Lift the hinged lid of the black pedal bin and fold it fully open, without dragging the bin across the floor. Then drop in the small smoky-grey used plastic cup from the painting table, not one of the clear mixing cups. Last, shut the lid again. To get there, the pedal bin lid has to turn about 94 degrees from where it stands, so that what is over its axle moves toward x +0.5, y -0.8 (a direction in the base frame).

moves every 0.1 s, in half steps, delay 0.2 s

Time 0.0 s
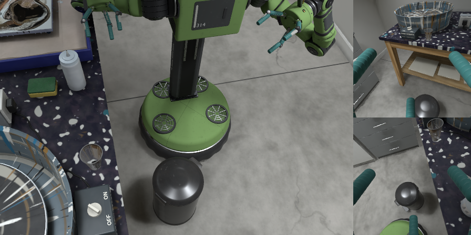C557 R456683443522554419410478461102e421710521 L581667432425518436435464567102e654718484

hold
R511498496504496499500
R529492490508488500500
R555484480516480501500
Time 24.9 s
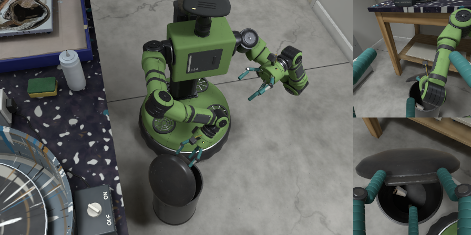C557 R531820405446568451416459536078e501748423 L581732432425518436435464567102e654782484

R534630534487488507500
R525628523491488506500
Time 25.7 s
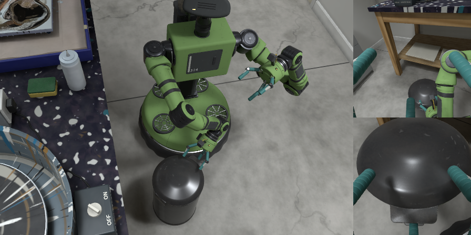C557 R541854415448559439415459533102e523775431 L581732432425518436435464567102e654782484

R500516500
R500512500
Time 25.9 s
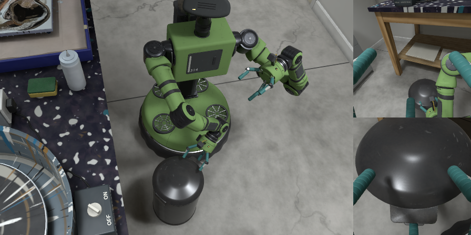C557 R541858415448559438415459532102e523777432 L581732432425518436435464567102e654783484

R500512500
R500512500
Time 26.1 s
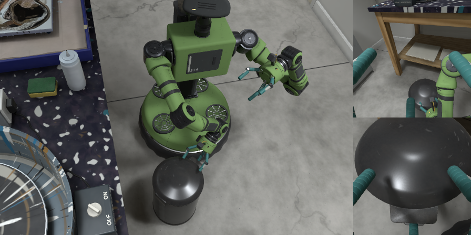C557 R542860416448559438415459532102e523778432 L581732432425518436435464567102e654783484

R500512500
R502508502
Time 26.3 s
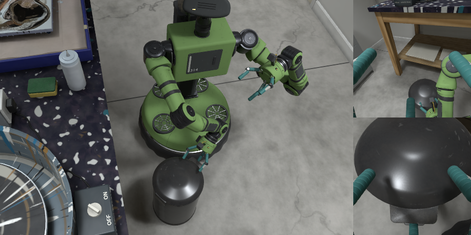C557 R542861416448559438415459532102e523779432 L581732432425518436435464567102e654783484

R513494516
R527474529
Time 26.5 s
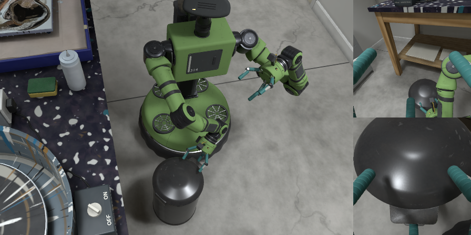C557 R541862415448559438415459532102e523780433 L581732432425518436435464567102e654783484

R540444547
R549422557
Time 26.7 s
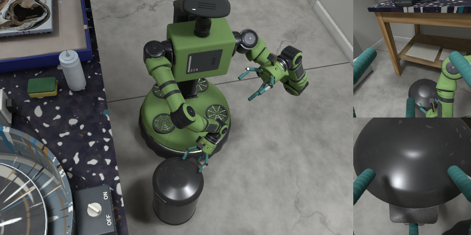C557 R542862416448559438415459532102e524780433 L581732432425518436435464567102e654783484

R551410559
R546412556500500502500
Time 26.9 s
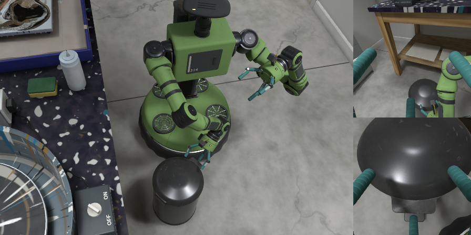C557 R544860418449560438414459532102e526779433 L581732432425518436435464567102e654783484

R536426546
R528446535
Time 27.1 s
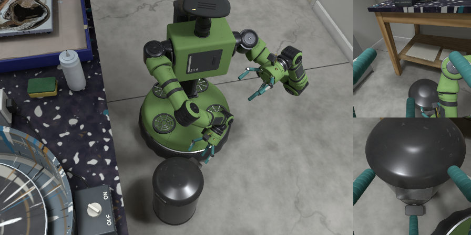C557 R549852424449560438414460532102e528776434 L581732432425518436435464567102e654783484

R517468521
R508484511
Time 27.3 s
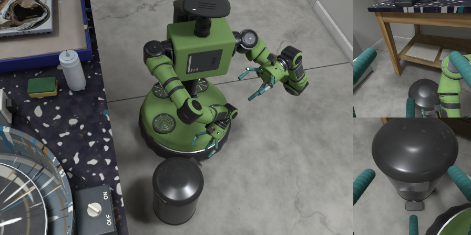C557 R552846427449560438414459532102e531773435 L581732432425518436435464567102e654783484

hold
hold
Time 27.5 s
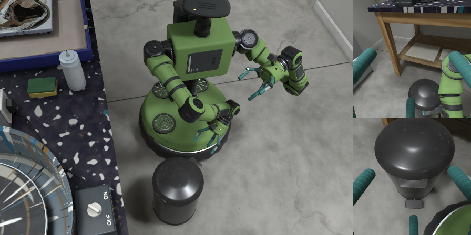C557 R554842430449560438414459532102e532771435 L581732432425518436435464567102e654783484

hold
hold
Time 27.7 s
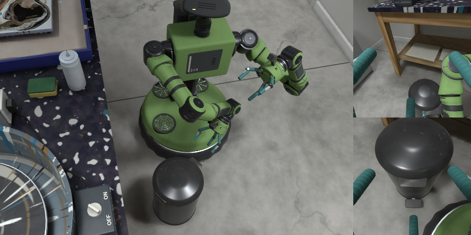C557 R554841431448559438415459532102e532771435 L581732432425518436435464567102e654783484

hold
hold
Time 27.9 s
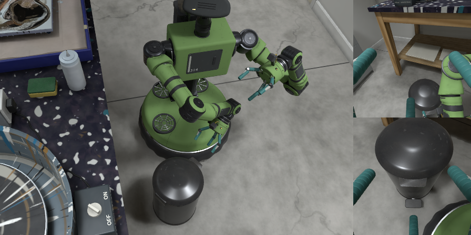C557 R554841431448559438415459532102e532771435 L581732432425518436435464567102e654783484

hold
hold
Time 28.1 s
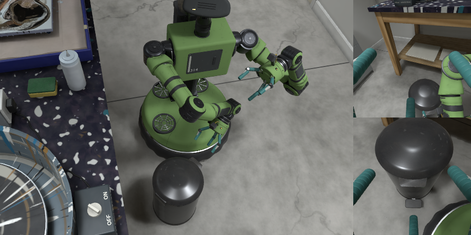C557 R554841431448559438415459532102e532771435 L581732432425518436435464567102e654783484

hold
hold
